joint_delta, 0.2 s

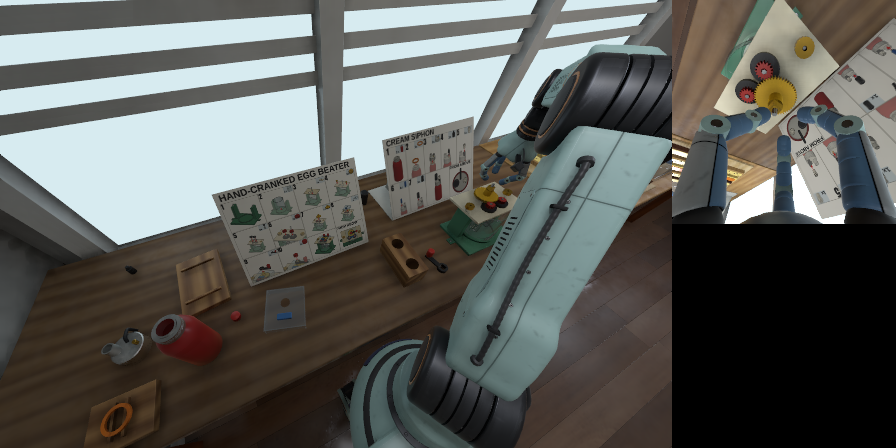R joints 58 31 76 7 62 -69, 338 -506 232, 11 -10 -99, 98 16 10, 36, tips 0 -26 146, 23 13 146, -23 13 146. Torso joints 318. Base. Head -25 50. Camera 39 176 666, 58 -27 -77, -42 -91 0

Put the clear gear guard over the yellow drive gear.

R475355735534264467500t500500500i501500500m500500500 B500500500 E501500
